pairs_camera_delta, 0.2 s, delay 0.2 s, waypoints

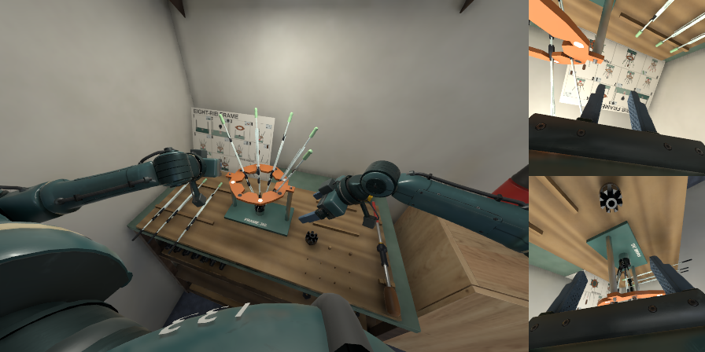R 140 92 524, -47 41 78, -56 54 -63, 96. L -167 -33 560, 7 -9 99, -100 -5 6, 36. Base. Head 19 40. Camera 1342, 0 -77 -64

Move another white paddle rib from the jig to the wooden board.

R: position x=+1 y=+0 z=-1 | L: position x=+95 y=-50 z=-17 rotation rx=+21.6 ry=-4.5 rz=-4.2 | base forward=+0 left=+0 turn_left=+0.0 | head pan=-0.7 tilt=+0.0
